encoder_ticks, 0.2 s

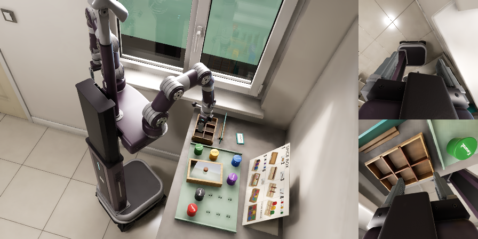R joints 6 33 38 93 0 15 62, 417 -224 116, 1 0 -100, -93 -37 -1, 72. L joints 80 10 36 124 1 10 -2, 103 433 196, 0 -1 -100, 98 -20 0, 94. Torso joints 817. Base. Camera -528 -895 1544, 46 43 -77, 76 -65 9
2114,2424,2486,3101,2052,2222,2754,72,2960,2167,2457,3456,2054,2164,2025,94,817,0,0,2048

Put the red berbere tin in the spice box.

2213,2370,2527,3183,2055,2160,2771,72,2960,2166,2457,3456,2055,2163,2024,94,817,0,0,2048
